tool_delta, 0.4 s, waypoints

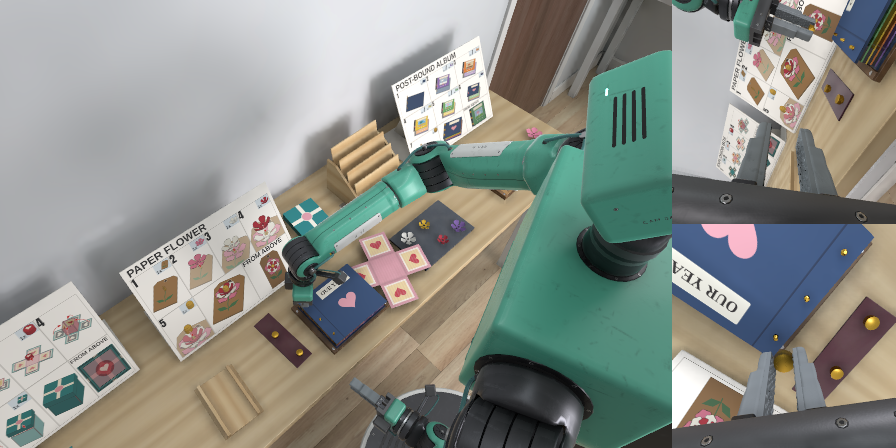R -64 1165 606, 0 100 1, -1 1 -100, 17. L 64 1149 375, -79 3 61, 12 99 10, 23. Base. Camera 2068, 1 81 59, 100 -1 0

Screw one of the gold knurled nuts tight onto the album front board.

R504492504500500499483 L499500500500500500500 B500500500
